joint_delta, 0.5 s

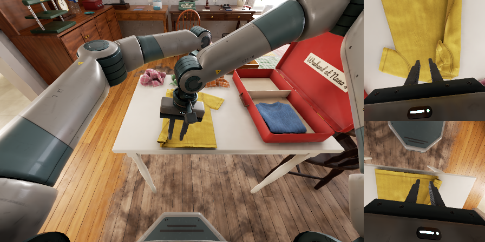R joints 117 16 -114 124 -77 54 -80, 439 22 49, 0 17 -99, 0 99 17, 31. L joints 95 1 -93 61 94 -93 60, 696 -51 44, 0 6 -100, 0 100 6, 29. Torso joints 533. Base. Head 0 48. Camera 135 -1 476, 67 0 -75, 0 -100 0

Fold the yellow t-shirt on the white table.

R535339511357634657464500 L490589541581516541494500 T501
